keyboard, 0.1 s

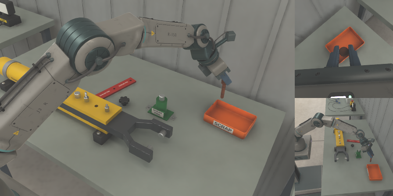R 279 545 788, 60 77 19, 31 0 -95, 21. Base. Camera 764, 2 63 78, 100 -3 0

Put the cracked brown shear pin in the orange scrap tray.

> d1 f1 x21
